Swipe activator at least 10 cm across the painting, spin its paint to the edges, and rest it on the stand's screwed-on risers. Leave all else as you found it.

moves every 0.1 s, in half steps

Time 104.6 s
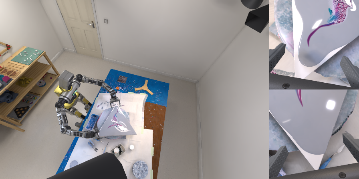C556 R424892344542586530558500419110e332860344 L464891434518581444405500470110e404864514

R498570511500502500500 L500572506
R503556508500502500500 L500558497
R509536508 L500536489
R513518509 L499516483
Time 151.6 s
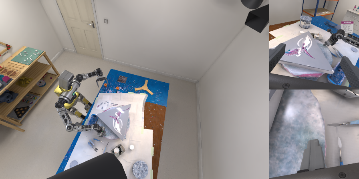C556 R441906340544587478476488404000e345863352 L425818471536529411407500462110e389859562

R586508479492496473500
R566508491495498479500
R548508498497498486500
R533508503498498490500
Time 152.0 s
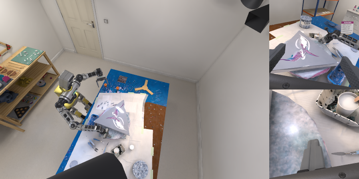C556 R456906336559577475477487404000e352863359 L425818472536529411407500462110e390859562

R517508505
R507510507
hold
hold
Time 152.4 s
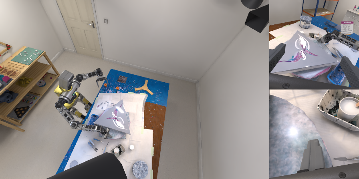C556 R458906336561575475476487404000e353863360 L425818472536529411407500462110e390859562

R502496507
R498486514502500507500
R486482542503502517500
R471490569505504527500
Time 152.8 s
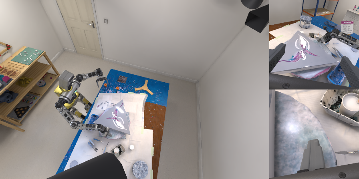C556 R456904341554581476477487404000e354862360 L425818471536529411407500462110e390859562

R467504568505506530500
R474514552505506524500
R487518529503502514500
R499520510500500503500
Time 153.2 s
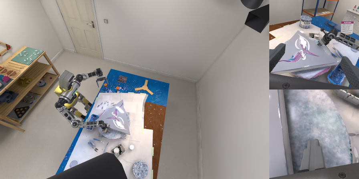C556 R451906350541588476476486404000e356861362 L425818471536529411407500462110e390859562

R521514498498500493500
R537510493497498489500
R528510496498498493500
R503510503501500501500
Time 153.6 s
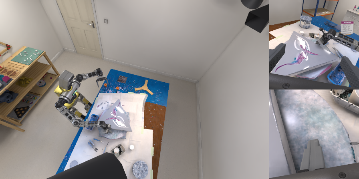C556 R456906349547585475475485404000e358861365 L425818471536529411407500462110e390859562

R452512516506502517500
R405514543513502534500
R367518611523498549500
R359518683532492554500
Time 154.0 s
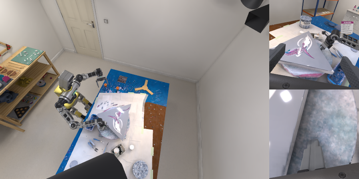C556 R434907365523596485478490403000e352862358 L425818471536529411407500462110e390859562

R443516758535482530500
R549506805537476496500
R622460789533478471500
R648404737525484458500
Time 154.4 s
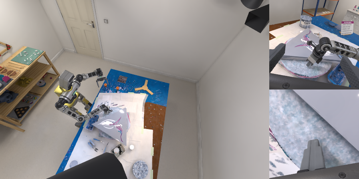C556 R447902424529595512494514401000e366865379 L426818471536529411407499462110e390859562

R606364651516492465500
R538362576507498484500
R495410506501502496500
R473472461496504502500e492502465
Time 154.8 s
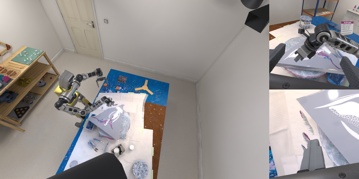C556 R454879437538591515497518402000e374850394 L425818472536529411407500462110e390859562

R458510425495506506500
R444520407493506507500
R437520398490506507500
R437520398489506509500
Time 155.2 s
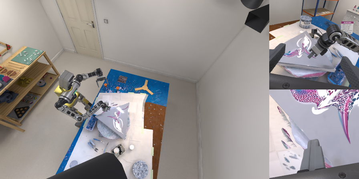C556 R442883417534594508492511401000e368856377 L425818471536529411407500462110e390859562

R437520398490506510500
R437520398490506510500
R437520395489506509500
R438520396489506509500
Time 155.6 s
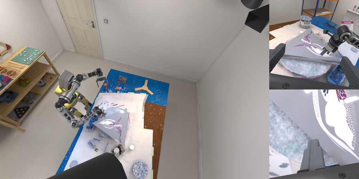C556 R428887394528596499487503401000e356859361 L425818471536529411407500462110e390859562

R437518398490508510500
R437518400492508509500e437508450
R447516416492506509500
R460514435493504507500
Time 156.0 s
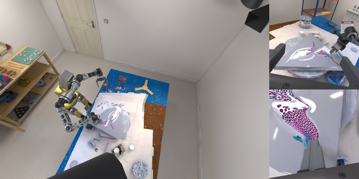C556 R416890374522597492482496402000e343860350 L425818471536529411407500462110e389859562

R477508463
R491502486
hold
R501500501
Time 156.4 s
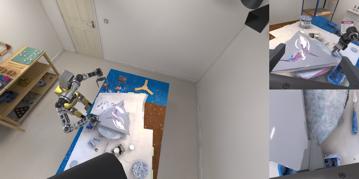C556 R413891371521597491481495402000e339860347 L425818471536529411407500462110e389859562

hold
hold
hold
hold
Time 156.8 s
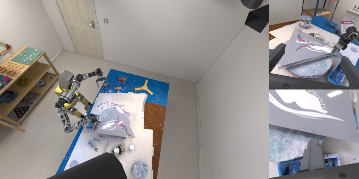C556 R414891371521597491481495402000e339860348 L425818471536529411407500462110e389859562

hold
hold
hold
hold
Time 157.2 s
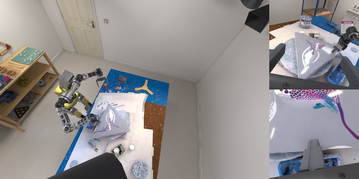C556 R414891371521597491481495402000e339860348 L425818471536529411407500462110e389859562

hold
hold
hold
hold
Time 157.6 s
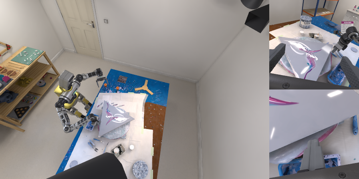C556 R414891371521597491481495402000e339860348 L425818471536529411407500462110e389859562

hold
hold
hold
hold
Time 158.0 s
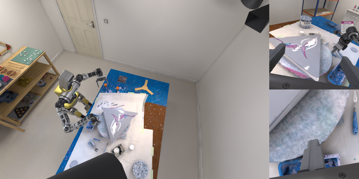C556 R414891371521597491481495402000e339860348 L425818471536529411407500462110e389859562

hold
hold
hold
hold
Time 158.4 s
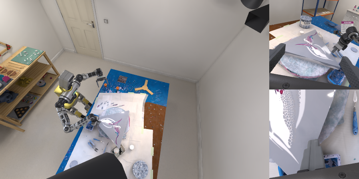C556 R414891371521597491481495402000e339860348 L425818471536529411407500462110e389859562

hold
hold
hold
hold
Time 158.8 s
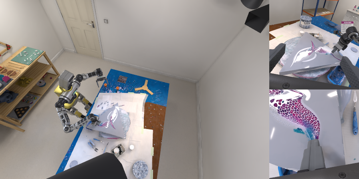C556 R414891371521597491481495402000e339860348 L425818471536529411407500462110e389859562

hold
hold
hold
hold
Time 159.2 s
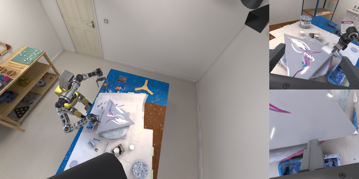C556 R414891371521597491481495402000e339860348 L425818471536529411407500462110e389859562

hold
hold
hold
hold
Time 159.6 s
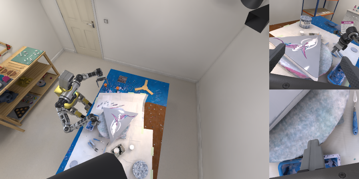C556 R414891371521597491481495402000e339860348 L425818471536529411407500462110e389859562

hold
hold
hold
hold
